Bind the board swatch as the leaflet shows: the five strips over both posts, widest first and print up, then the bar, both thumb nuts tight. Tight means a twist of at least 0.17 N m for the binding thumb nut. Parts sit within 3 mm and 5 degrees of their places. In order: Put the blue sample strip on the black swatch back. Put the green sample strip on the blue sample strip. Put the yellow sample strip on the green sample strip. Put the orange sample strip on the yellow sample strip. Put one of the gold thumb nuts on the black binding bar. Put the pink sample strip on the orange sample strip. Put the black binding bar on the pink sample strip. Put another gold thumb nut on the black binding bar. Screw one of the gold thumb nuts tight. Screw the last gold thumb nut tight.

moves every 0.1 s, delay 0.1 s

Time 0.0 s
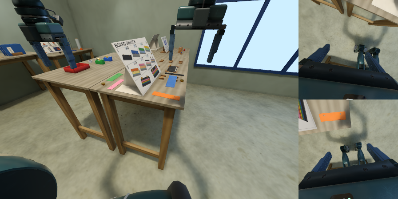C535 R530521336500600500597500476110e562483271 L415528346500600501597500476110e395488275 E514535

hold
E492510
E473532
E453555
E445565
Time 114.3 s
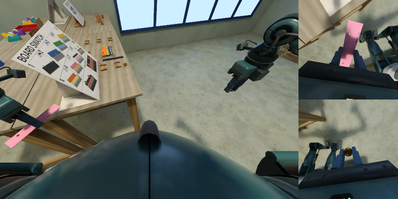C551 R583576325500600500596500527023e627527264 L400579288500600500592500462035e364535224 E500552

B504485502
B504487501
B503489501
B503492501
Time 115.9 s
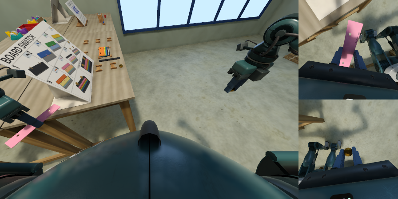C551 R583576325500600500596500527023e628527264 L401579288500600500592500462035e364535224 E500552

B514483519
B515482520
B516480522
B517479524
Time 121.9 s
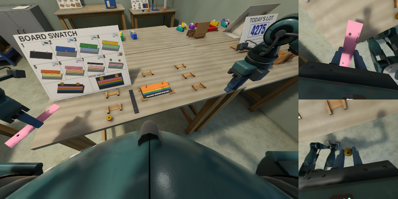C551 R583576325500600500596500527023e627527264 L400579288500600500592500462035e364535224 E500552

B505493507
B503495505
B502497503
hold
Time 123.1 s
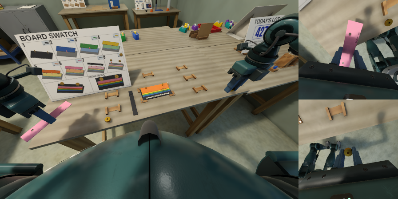C551 R583576325500600500596500527023e628527264 L410580294500600500590500457035e363535234 E500552

L545504525500510499500
L547504526501510499500
L547504526501511499500e520501562
L547504526500512500500e525500559
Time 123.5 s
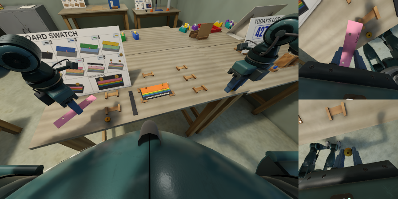C551 R583576325500600500596500527023e628527264 L430581305500600500583500444035e367536261 E500552

L546504526500513500500e530500555
L547504526501514499500
L547504526501514499500
L547504526500514500500
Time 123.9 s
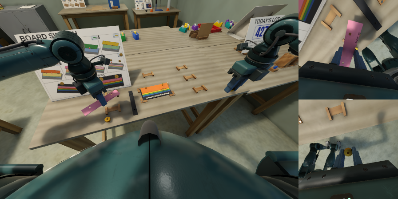C551 R583576325500600500596500527023e628527264 L450583316500600500570500429035e380536285 E500552

L546504526500513500500
L546505526501513499500
L546505526501513499500
L546504526501513500500e545498525
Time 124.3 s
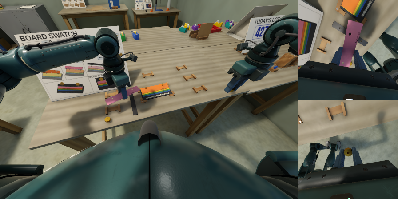C551 R583576325500600500596500527023e628527264 L470585328500600499555499416035e398538302 E500552

L546504526501512500500e546498521
L546503526501511499500e548499518
L545504526500510499500e548500514
L540506524501508500500e545501510
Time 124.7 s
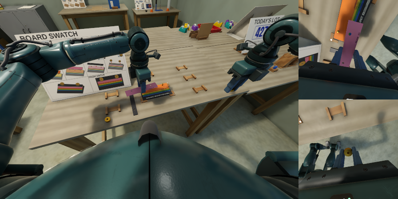C551 R583576325500600500596500527023e628527264 L491586339500600499539499408035e418537312 E500552

L535507521501507500500e540502506
L528510517501505499500e533502504
L520512513501503499500e522505501
L511513508e515506501
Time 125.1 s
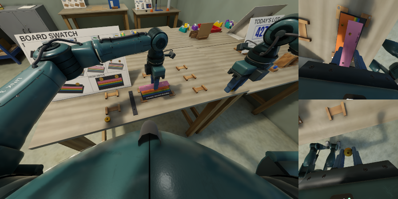C551 R583576325500600500596500527023e627527264 L505590347500600500531500405035e436538315 E500552

L504511503
L500508501
hold
L500500500
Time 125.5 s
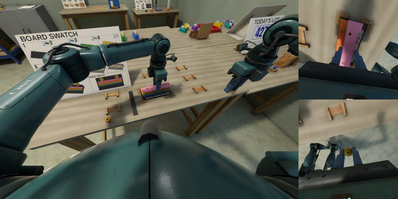C551 R583577325500600500596500527023e628527264 L507595348500600500530500405035e440541315 E500552

hold
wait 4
L498501505496500499500
L496501509492501498500
L496502511491501498500
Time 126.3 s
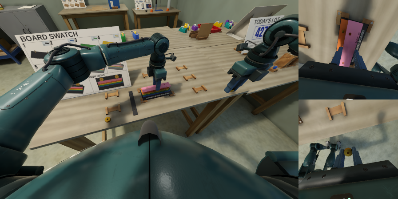C551 R583577325500600500596500527023e628527264 L506595350501600496530496405035e440541315 E500552

L497502510493500498500
L498503508
L499504504
L499505502500500500500
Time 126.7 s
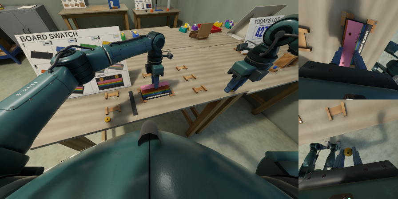C551 R583577325500600500596500527023e628527264 L505596353504599488529487405035e444543315 E500552

L499506501
L500506501
L500506501
L500505501
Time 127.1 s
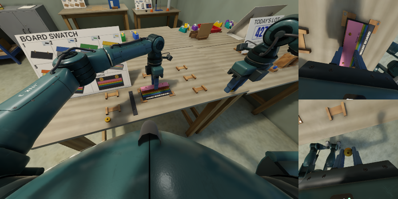C551 R583577325500600500596500527023e628527264 L505598354504599488529487405035e444544314 E500552

L499505501
hold
hold
hold
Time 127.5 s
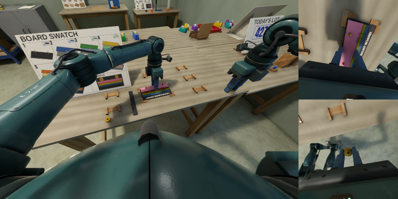C551 R583577325500600500596500527023e628527264 L505600354504599487529487405035e444545314 E500552

L500503500507500502500
L500504500513500504511
L500503499510500503500
hold
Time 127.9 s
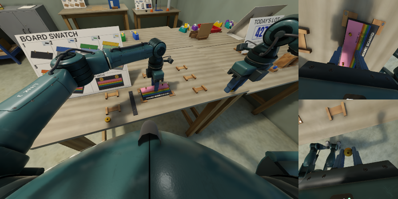C551 R583577325500600500596500527023e628527264 L505601354500600499529499404045e442544314 E500552

L500500500
hold
hold
L499488500500500500490
L496477498500498500500
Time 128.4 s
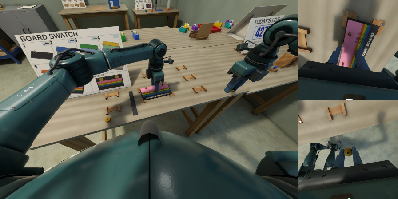C551 R583577325500600500596500527023e628527264 L505601354500600500529500404046e441544314 E500552

L488473491500486500500e483484501
L481477484500473500500
L477484482500465500500
L478491482500463500500
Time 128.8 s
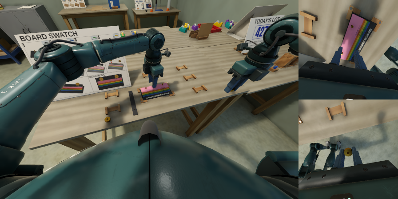C551 R583576325500600500596500527023e627527264 L500590350500600500548500412036e434539315 E500552

L478496483499463500500
L479499484499463500500
L480500484499462500500e476500494
L480501483500463500500e475498493
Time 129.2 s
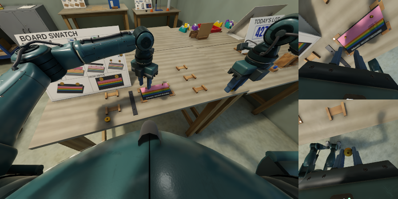C551 R583576325500600500596500527023e628527264 L491588343500600500587500450036e423539313 E500552

L478503482500463500500
L477505482499463500500
L478508482499466500500
L481513484499472500500
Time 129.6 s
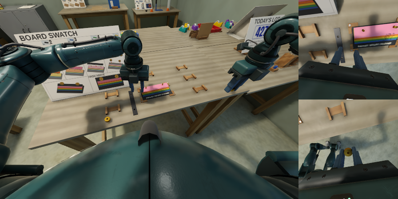C551 R583576325500600500596500527023e628527264 L482589335501600500600499503036e412539309 E500552

L488516490500484500500
L495515496500495501500
L499510499
hold
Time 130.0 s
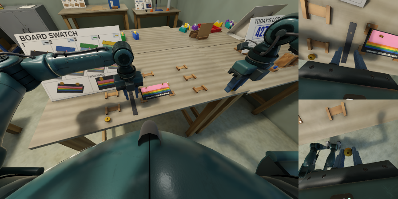C551 R583576325500600500596500527023e628527264 L476595330500600500596500529036e405543306 E500552

L500500500
hold
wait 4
L500507499
L500514499
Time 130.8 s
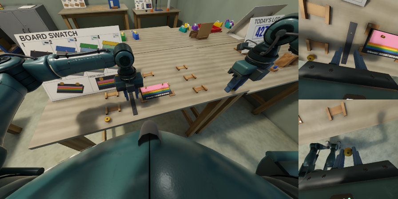C551 R583576325500600500596500527023e628527264 L476596331500600500596500529036e406543306 E500552

L499516499
L499514499500501499500
L499511499
L500507499500500500500
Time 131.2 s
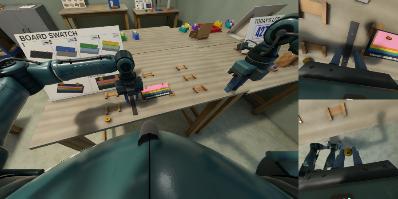C551 R583576325500600500596500527023e627527264 L476602330500600500596500529036e405546306 E500552

L500503500
L500501500
L500501500500500500477
hold
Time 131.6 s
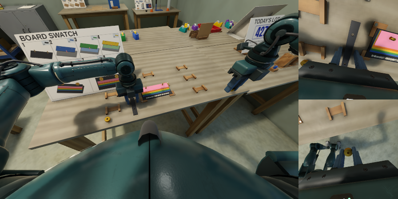C551 R583576325500600500596500527023e627527264 L476603330500600500596500529036e405547305 E500552

hold
hold
hold
hold
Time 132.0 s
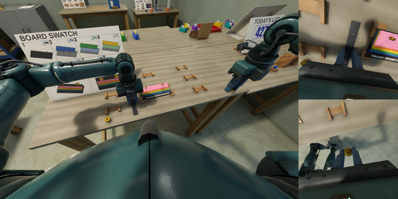C551 R583576325500600500596500527023e628527264 L476603330500600500596500529021e405547305 E500552

hold
L500501500500500500490
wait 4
L500491500
L501480501500502500500e501488502
L507471505500509500500e508482506
L513470508499517500500
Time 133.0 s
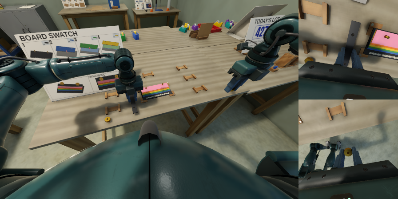C551 R583576325500600500596500527023e628527264 L476598330500600500597500526021e405545306 E500552

L518476512499525500500
L520485514500531500500
L521491515501534500500
L521495514500534500500
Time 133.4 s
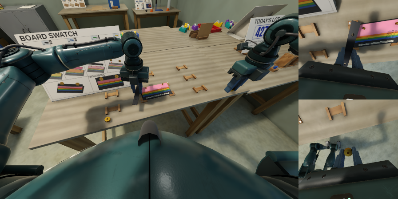C551 R583576325500600500596500527023e628527264 L484589336500600499599500486021e413540310 E500552

L520498513500533500500
L519499513500534499500
L520500514501534499500e521496505
L521501514501534500500e525496505
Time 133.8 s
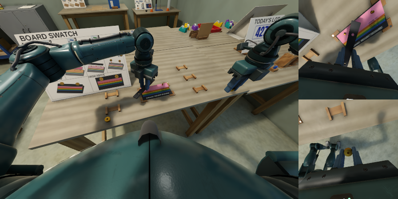C551 R583576325500600500596500527023e628527264 L493588342500600499580499440021e423539313 E500552

L522502515500534500500e526498504
L523505515500533500500e527499503
L521509514501527500500
L518511511501521500500
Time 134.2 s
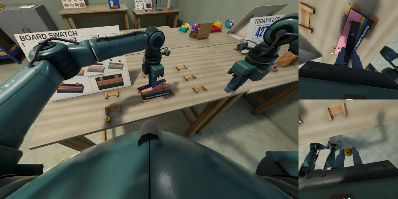C551 R583576325500600500596500527023e628527264 L502589348499600499543500410021e434538315 E500552

L510512507500511499500
L504511503
hold
L500502500
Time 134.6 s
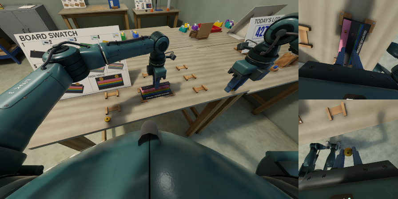C551 R583576325500600500596500527023e628527264 L506594350500600500530500405021e440540315 E500552

hold
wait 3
L500500500500501500500
hold
hold
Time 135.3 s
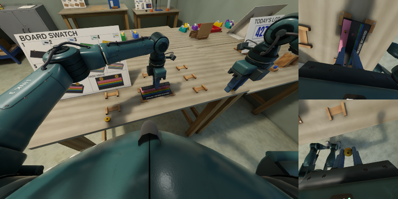C551 R583576325500600500596500527023e628527264 L506594351500600500530500404021e440540315 E500552

L498501506496500499500
L496502512493500498500
L496504512
L498505509498500499500
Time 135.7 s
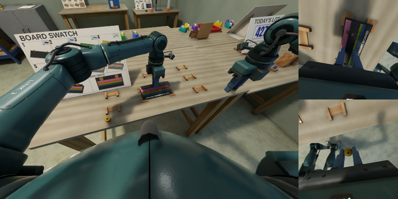C551 R583576325500600500596500527023e628527264 L505595353502600494529494405021e442541315 E500552

L499505504
L500506501
L500506501
L500506501
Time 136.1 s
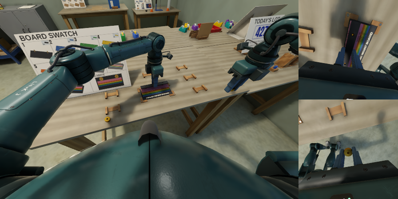C551 R583576325500600500596500527023e628527264 L505597355502600492529492405021e443542315 E500552

L500505501
L499504501
L499504501
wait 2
L500503500501500501500
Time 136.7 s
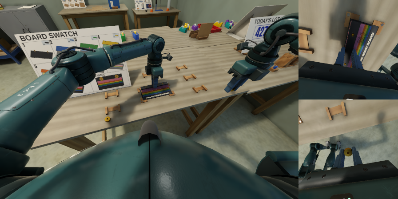C551 R583576325500600500596500527023e628527264 L505598356502600492529492405021e444543315 E500552

L500501500503500501500
L500500499505501501500
L500499499506501502500
L500498499504500501500
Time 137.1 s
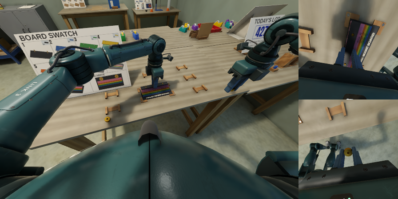C551 R583576325500600500596500527023e627527264 L505598355501600498528498404021e442543315 E500552

hold
hold
hold
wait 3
L500501501495500499500
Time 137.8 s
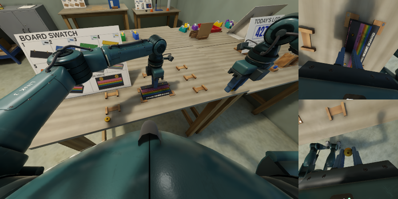C551 R583576325500600500596500527023e628527264 L505598355500600500529500404021e441542315 E500552

L499502501492500498500
L499502501494500498500
L500502501
L500503501
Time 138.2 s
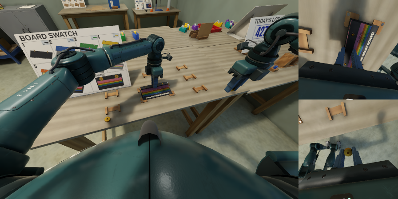C551 R583576325500600500596500527023e628527264 L504598355502600492529491405021e443543315 E500552

L500503501
hold
hold
L500502500505500502500
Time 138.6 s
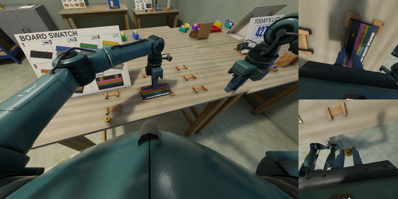C551 R583576325500600500596500527023e628527264 L505599355502600492529492405021e444544315 E500552

L500503500508500503511
hold
L500501500502500500500
hold
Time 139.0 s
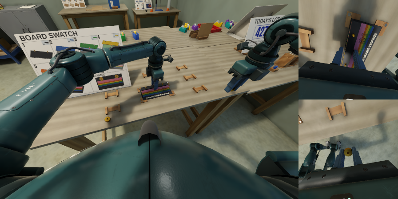C551 R583576325500600500596500527023e628527264 L504600356500600499529500404032e442543315 E500552

hold
hold
R490502506500499500500 L499489498
R478504512500498500500 L496478496e493485501
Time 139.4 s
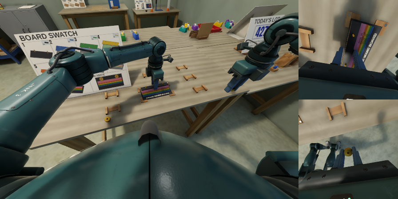C551 R583576325500600500596500527023e627527264 L504599355500600500529500404032e442543315 E500552

R466505518500496500500 L486473488500494500500
R460506522500494500500 L475476477500486500510
R454507525500493500500 L465483468500479500500
R452508526501492500500 L461492464500474500500
